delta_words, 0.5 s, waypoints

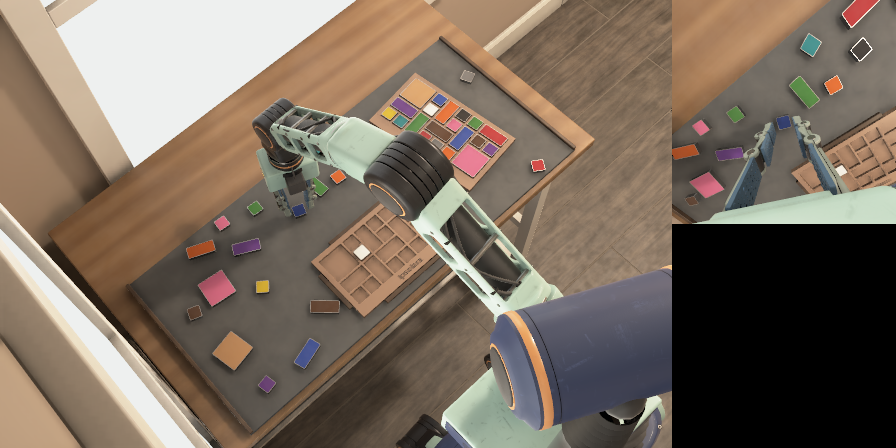R -172 1492 756, 0 100 0, 94 0 34, 32. Base. Camera 1547, -6 90 43, 100 7 0

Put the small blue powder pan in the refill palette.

R down 20 near 1 tipaway 0 B500500500
